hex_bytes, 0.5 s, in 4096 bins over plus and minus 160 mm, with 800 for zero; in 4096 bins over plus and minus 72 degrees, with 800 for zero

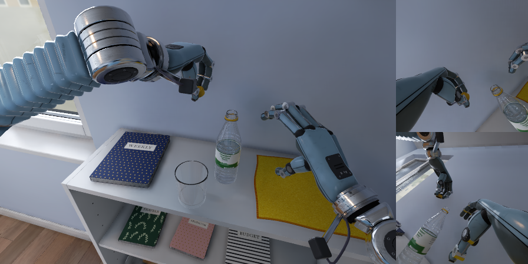R 170 275 366, -31 61 73, -19 -79 58, 107, tips 16 27 126, 25 150 127, 6 151 127, -11 151 122, -28 153 105. L -1 182 448, 11 95 29, -42 31 -85, 23, tips 18 -72 128, 25 -109 128, 7 -112 128, -11 -105 123, -28 -108 106. Camera 444, 0 56 83, 100 0 0

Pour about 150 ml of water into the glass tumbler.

9167D189F74A809B121E580283E8157FF7B58017FF7C18008007C67FF8027CF80D801800800800800800EDC800800800800800800800800800800800800800800800
